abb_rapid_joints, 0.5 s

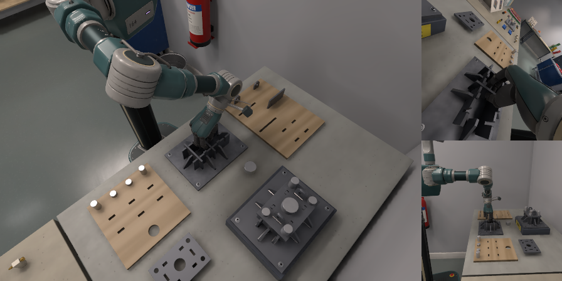R joints 94 22 -126 97 -93 96 -4, 463 -149 915, -3 -6 -100, -20 -98 7, 4, tips 15 35 124, 24 55 125, 6 54 125, -10 42 56, -22 42 51. Torso joints 778. Base. Camera 730 -512 1641, -30 44 -84, 85 53 -2
MoveAbsJ [93.7,21.9,-126.2,97.1,-92.9,95.9,-3.8], vmax, fine, tool0;
g_MoveTo 4.1;
Set_thumb [15.4,35.3,124.3];
Set_index [24.5,55.0,125.5];
Set_middle [5.9,53.9,125.4];
Set_ring [-10.0,42.4,56.1];
Set_little [-22.0,42.3,51.0];
Set_torso [778.4];
Set_base [0.0,0.0,0.0];

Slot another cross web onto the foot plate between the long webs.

MoveAbsJ [96.1,16.8,-124.2,97.6,-94.3,97.5,-9.2], vmax, fine, tool0;
g_MoveTo 19.9;
Set_thumb [15.3,28.1,124.3];
Set_index [24.4,63.8,125.5];
Set_middle [5.9,63.9,125.4];
Set_ring [-10.0,40.4,60.5];
Set_little [-21.9,41.0,54.2];
